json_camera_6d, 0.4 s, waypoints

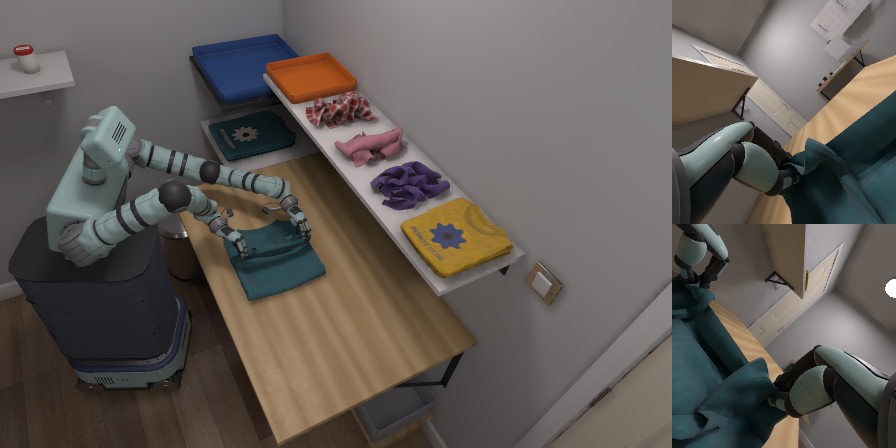R -310 105 1595, 35 87 35, 64 5 -77, 0, tips 13 29 105, 18 41 105, 3 38 105. L -110 46 1672, 30 90 31, -57 -10 82, 0, tips 12 -28 104, 18 -38 104, 3 -39 106. Base. Camera 1330, 7 -69 -72
{"right": {"position": [-0.310, 0.105, 1.595], "rotation": [0.684, -0.489, 0.541, 0.641, 0.050, -0.766], "gripper": 0.000, "thumb": [0.013, 0.029, 0.105], "index": [0.018, 0.041, 0.105], "middle": [0.003, 0.038, 0.105]}, "left": {"position": [-0.110, 0.046, 1.672], "rotation": [-0.767, 0.422, -0.484, -0.568, -0.095, 0.817], "gripper": 0.000, "thumb": [0.012, -0.028, 0.104], "index": [0.018, -0.038, 0.104], "middle": [0.003, -0.039, 0.106]}, "base": [0.000, 0.000, 0.000]}

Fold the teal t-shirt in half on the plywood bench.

{"right": {"position": [-0.318, 0.118, 1.626], "rotation": [0.660, -0.508, 0.553, 0.679, 0.088, -0.729], "gripper": 0.000, "thumb": [0.016, 0.060, 0.090], "index": [0.015, 0.022, 0.095], "middle": [0.005, 0.028, 0.099]}, "left": {"position": [-0.118, 0.058, 1.703], "rotation": [-0.799, 0.394, -0.454, -0.548, -0.168, 0.820], "gripper": 0.000, "thumb": [0.016, -0.057, 0.091], "index": [0.014, -0.020, 0.094], "middle": [0.005, -0.028, 0.100]}, "base": [0.000, 0.000, 0.000]}
